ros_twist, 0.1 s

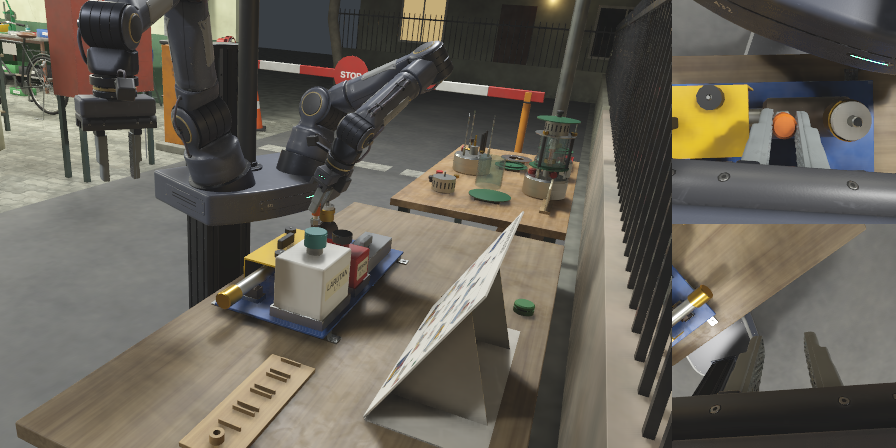R 351 -539 337, 0 0 -100, -17 -99 0, 36. L 259 4 150, -40 -11 -91, -24 97 -1, 19. Base. Camera 1195 -920 592, -64 68 -35, 71 70 7

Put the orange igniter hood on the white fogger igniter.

right_twist: {linear: {x: 0.000, y: 0.000, z: 0.000}, angular: {x: 0.00, y: 0.00, z: 0.00}}
right_gripper: {position: 0.036}
left_twist: {linear: {x: -0.001, y: 0.000, z: -0.031}, angular: {x: 0.00, y: 0.00, z: 0.00}}
left_gripper: {position: 0.011}
cmd_vel: {linear: {x: 0.000, y: 0.000}, angular: {z: 0.00}}
